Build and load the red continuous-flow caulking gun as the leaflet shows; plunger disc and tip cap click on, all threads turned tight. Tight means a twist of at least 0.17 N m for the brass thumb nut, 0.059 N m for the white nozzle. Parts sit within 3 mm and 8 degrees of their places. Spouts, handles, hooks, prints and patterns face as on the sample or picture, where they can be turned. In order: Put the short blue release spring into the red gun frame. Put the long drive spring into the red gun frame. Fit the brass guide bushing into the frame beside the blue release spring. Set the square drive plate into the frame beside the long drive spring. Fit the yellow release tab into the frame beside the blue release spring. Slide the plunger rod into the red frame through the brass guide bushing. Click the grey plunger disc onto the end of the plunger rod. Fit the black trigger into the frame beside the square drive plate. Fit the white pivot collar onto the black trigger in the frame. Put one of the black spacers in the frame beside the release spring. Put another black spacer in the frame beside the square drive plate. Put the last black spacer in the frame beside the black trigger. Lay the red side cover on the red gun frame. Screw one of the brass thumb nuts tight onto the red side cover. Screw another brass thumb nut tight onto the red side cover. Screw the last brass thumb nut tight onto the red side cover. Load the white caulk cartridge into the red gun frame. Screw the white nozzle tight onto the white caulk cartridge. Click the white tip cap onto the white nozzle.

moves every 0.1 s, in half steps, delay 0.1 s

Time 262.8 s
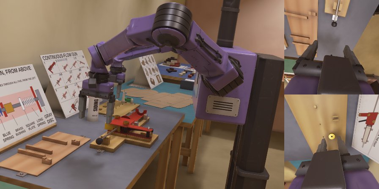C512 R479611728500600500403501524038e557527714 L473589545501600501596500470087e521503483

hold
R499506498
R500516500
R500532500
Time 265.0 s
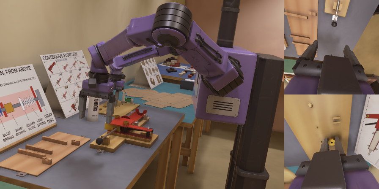C512 R479619728500600500403500523023e554530713 L473589545501600501596500470087e521503483

R520444442500480500500e544490515
R526448421500468500500e547494516
R530458410500458500500
R532468404500454500500
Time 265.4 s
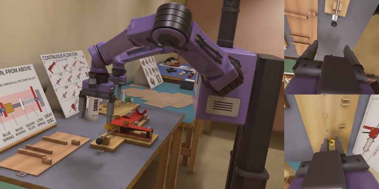C512 R482610718499600500401499510023e561528716 L473589545501600501596500470087e521503483

R533476402499452498500
R533482399499452498500
R533484399499452498500
R533486399499452498500
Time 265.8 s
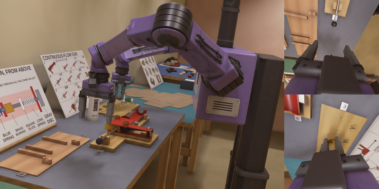C512 R487606701499600500402499482023e566527717 L473589545501600501596500470087e521503483

R533486399499452498500
R533488399499450498500
R533490399500450500500
R533492399500452500500e481490493
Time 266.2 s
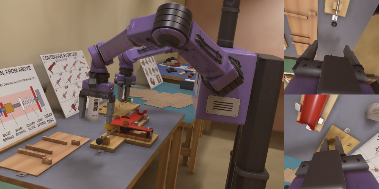C512 R493604684500600500411500455023e567526717 L473589545501600501596500470087e521503483

R532492401500452500500e474492490
R532492401499454498500e470486489
R532492404499454498500
R532494404499454498500
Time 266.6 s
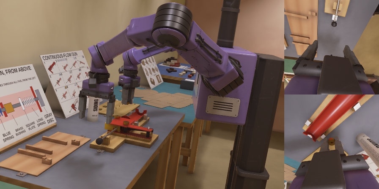C512 R499602667500600501427500432023e563524716 L473589545501600501596500470087e521503483

R532496404499454498500
R532496401498452501500
R532496401498452501500
R532496401498452501500e441480463
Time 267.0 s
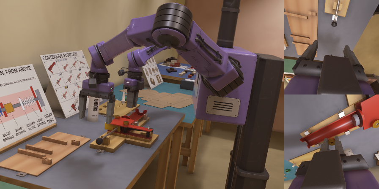C512 R504602650500600501449500414023e555519712 L473589545501600501596500470087e521503483

R532496401499452498500e436480457
R533496399499452498500e432482450
R533498399499452498500e431482443
R533498399497452500500e433486438
